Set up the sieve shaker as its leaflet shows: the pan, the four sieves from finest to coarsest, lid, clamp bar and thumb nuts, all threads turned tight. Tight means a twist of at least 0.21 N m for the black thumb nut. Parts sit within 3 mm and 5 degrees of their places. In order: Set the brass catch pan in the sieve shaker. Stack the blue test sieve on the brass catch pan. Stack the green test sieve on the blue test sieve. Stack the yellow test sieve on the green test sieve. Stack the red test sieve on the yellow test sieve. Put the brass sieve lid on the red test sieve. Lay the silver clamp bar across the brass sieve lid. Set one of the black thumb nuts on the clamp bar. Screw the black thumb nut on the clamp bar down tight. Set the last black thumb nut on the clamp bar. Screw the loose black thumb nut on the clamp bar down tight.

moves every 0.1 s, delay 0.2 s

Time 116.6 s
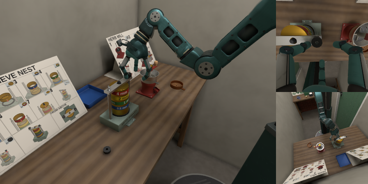C534 R500594425496600508588500547071t500456652i538522652m462522652e567568398

R492501513
R495501515t500503500
R500500515t500504500
R504500515t500505500
R507500513t500507500
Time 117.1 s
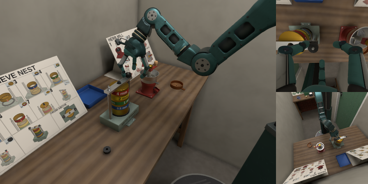C534 R497594430496600507588500548075t500451653i538522652m462522652e565566401

R511500510t500509499
R512500507t500511499
Rt500513499
Rt500514498
Rt500513498
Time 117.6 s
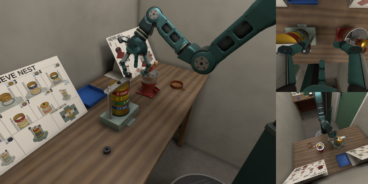C534 R500594435495600508588500547076t500450653i538522652m462522652e566566403

Rt500512498
Rt500512498
R505500499t500508499i498499500m502499500
R505498505499493499500t500509499i493496500m507496500
R502497510498488498500t500513500i490494500m510494500
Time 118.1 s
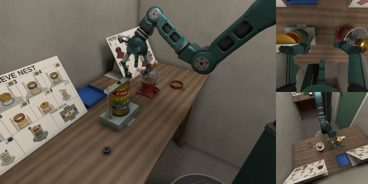C534 R500594435496600508589500547072t500455653i538522652m462522652e566566403

R487498507498486499500t500512500i490494500m510494500
R472500500499486499500t500503500i496498499m504498499
R471501486499485498500t500512496i484491494m515491494
R479500475499486499500t500502500i497498500m503498500
R491500476499486499500t500507498i492495498m508496498
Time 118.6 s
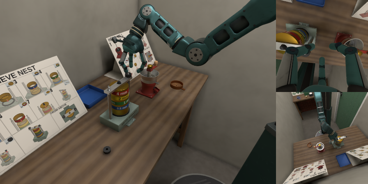C534 R494594437497600505577499564047t500468652i528516652m472516652e560560408

R500500482498486499500t500497502i505503503m496502503
R503500489498487499500m497502502
R502501492498487499500m496502502
R500502495498487499500
R500502497498488498500
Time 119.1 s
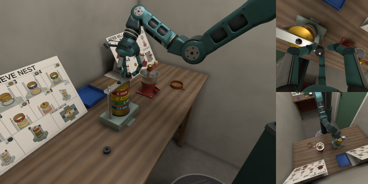C534 R491594427498600502558499582040t500472652i524514652m476514652e555558406

R500500498499492499500
hold
hold
hold
Rt500503500i498499500m503498500
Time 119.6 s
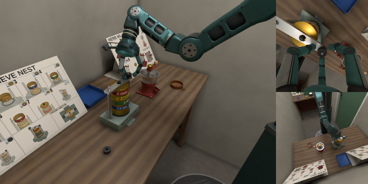C534 R491594425500600500545500589042t500471652i525515652m474515653e552555407

Rt500508500i493496500m508496500
Rt500512500i490494500m511494500
Rt500503500i497498500m503498500
Rt500505497i492495496m509495495
R500500501t500512493i484491490m518489489
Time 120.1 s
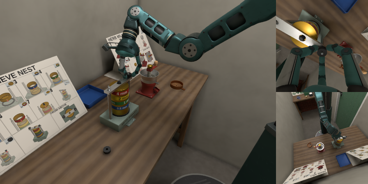C534 R491594425500600500545500589027t500480653i519511653m480512654e552555407

R500500501500503500500t500510495i488493493m514492492
R500499501500517500500t500511495i486492492m516490491
R500499501500532500500t500514493i484491490m520489488
R500499500500540500500t500516492i481489488m523487486
R500499500501541500500t500518490i479488486m526485483
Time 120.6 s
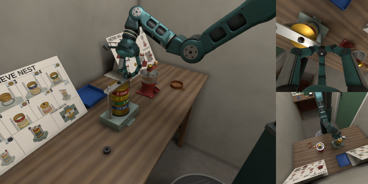C534 R491595426500600500559500580023t500481651i516509651m481511652e554557407

R500499499501541500500t500520489i476486484m528483481
R500498499500541500500t500521488i475485482m530483479
R500498499500541501500t500520489
R500498499500539501500
R500498498501525501500
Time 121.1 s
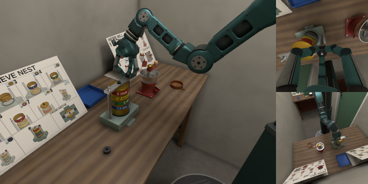C534 R491595426501600500598499518021t500482650i515509650m481511652e560564400

R499498498501510500500
R499498498500503500500
hold
hold
Rt500510495i486492492m517490491
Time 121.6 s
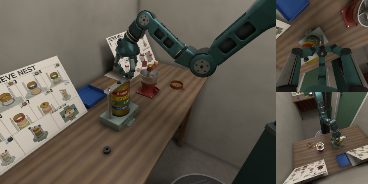C534 R491595426500600500599500490022t500483650i515509650m481511652e562566397

Rt500501500i499500500m501500500
R500497498t500499500i501500500m499500500
R500497497t500498500i501501500m499500500
R500497497500501499500t500498499i501501499m500500499
Rt500497500i501500499m499501499
R501499499t500494501i504502500m496502500
R501499500t500493502i505503501
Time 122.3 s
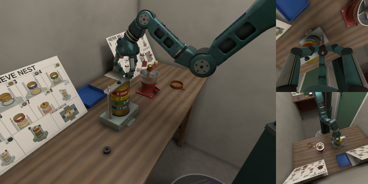C534 R491594426500600500599500489028t500481650i519511652m478512652e561566397

Rt500494502i506503501
Rt500496501i503502501
R500500500
Rt500498500
R500498500t500496500i502501500m497502500
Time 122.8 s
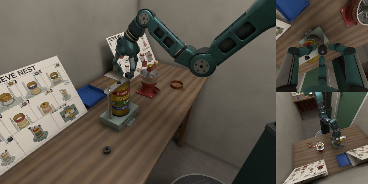C534 R491593425500600500599500488041t500472652i525515652m475514652e561565397

R500489498501498501500i503501500
R499481495503495501500
R498482490505490502500
R497487487507486503500
R497491485508484503500
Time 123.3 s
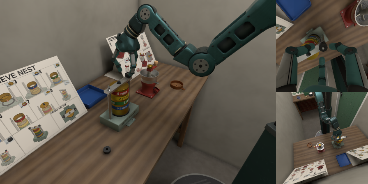C534 R491588424499600503600502494047t500468652i528516652m472516652e560565397

R497493485508483503500
R497493486508483503500
R497493486508483503500
R498494486509484503500
R498494486509484503500
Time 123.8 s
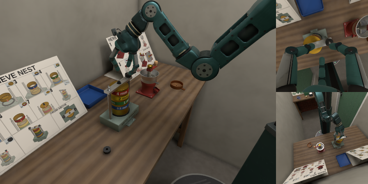C534 R489583417489598516597507525048t500468652i528516652m472516652e561567392

R497494486508483503500
R497495486508483503500
R497495486508483504500
R497496486508484504500
R498497486508484503500
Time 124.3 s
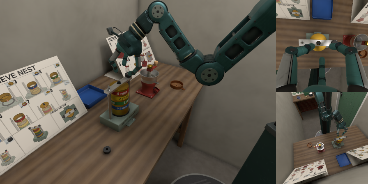C534 R487580409476593526584506554048t500468652i528516652m472516652e564569388

R498498485508484503500
R497500484508483503500
R497502484508483503500
R497504484508484503500
R497508482508484503500
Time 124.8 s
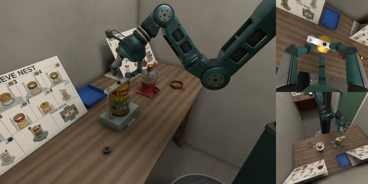C534 R486579401461587530563501578048t500468652i528516652m472516652e568571385

R497512481508483504500
R497517480508483504500
R497525478508484503500
R496532476508484503500
R496539474508483503500
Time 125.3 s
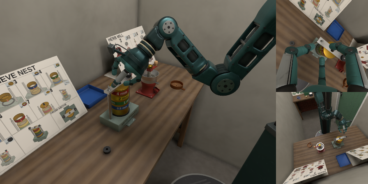C534 R484585391445579528536491593048t500468652i528516652m472516652e575574381

R497543473508483503500
R497545473508483504500
R496544474508483504500
R496544474508483504500
R496545473508483503500
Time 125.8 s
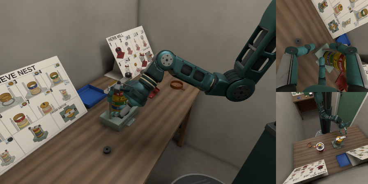C534 R482607376433571521507478597048t500468652i528516652m472516652e585577377

R496543474508484503500
R497540476508485503500
R498531481506488502500
R498520487503492502500
R499509494501496501500
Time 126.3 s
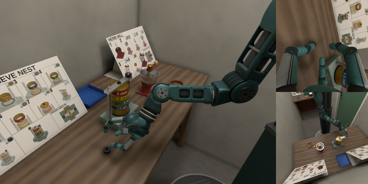C534 R480630362424564510481463591048t500468652i528516652m472516652e587578375

hold
R500500500
hold
hold
R495505501
R490511502
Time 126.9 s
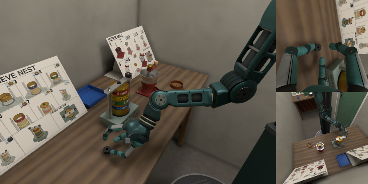C534 R480633360423563508477461589048t500468652i528516652m472516652e585577375

R487513502
R487513502
R489511502
R493509501
hold
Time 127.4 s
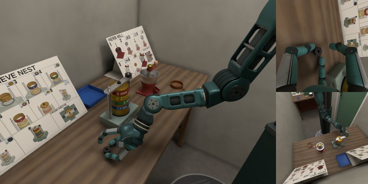C534 R474639361423563508477461589048t500468652i528516652m472516652e579576375

R499501500
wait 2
Rt500502500i498499500m502499500
Rt500507500i493496500m507496500
Rt500511500i490494500m510494500
Rt500501500i498499500m501499500
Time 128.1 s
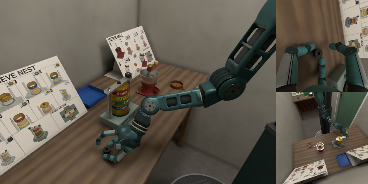C534 R473641361423563508477461589046t500469652i527516652m473516652e575575375

Rt500504499i494496498m506497498
Rt500506498i491495496m509495496
Rt500510497i488493495m512493495
hold
hold
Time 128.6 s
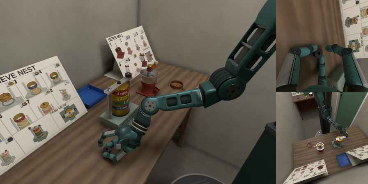C534 R473641361423563508477461589027t500477652i516509650m480511651e575575375

Rt500508497i499499500
hold
R500498500
R500487501
R501475503500501500500
R503464508500504500500
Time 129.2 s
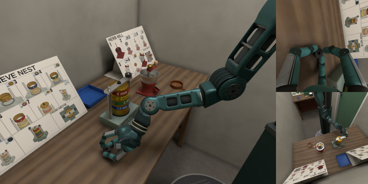C534 R473640361423563507477461589022t500477652i510506648m480511651e575575375

R505457513500506500500
R507454520500509500500
R508455525500511500500
R508456527500512500500
R509456527501512500500
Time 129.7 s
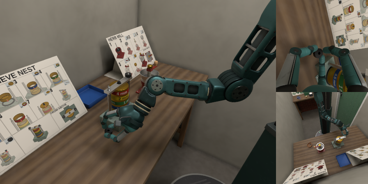C534 R475619368424563515487462591022t500477652i510506648m480511651e582577375

R509456527501512500500
R507457527500512500500
R503459529500513500500
R499463530500512500500
R496471526500509500500
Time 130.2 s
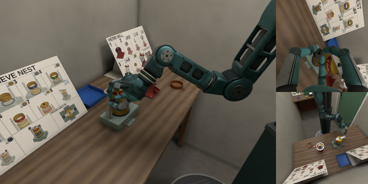C534 R479595383429563532507462592022t500477652i510506648m480511651e583577377

R495481520500506500500
R497491511501504500500
hold
hold
hold
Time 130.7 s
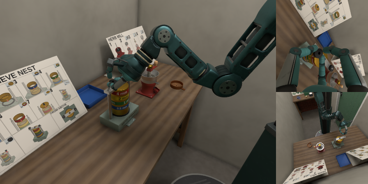C534 R478584394434563541519461590022t500477652i510506648m480511651e575575379

hold
hold
hold
R494502503499500500500
R489504507499500499500
R487505508499500498500
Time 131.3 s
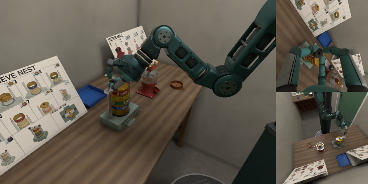C534 R478584394434563541519461590022t500477652i510506648m480511651e575575379

R489504507498500498500
R494502505
hold
hold
hold
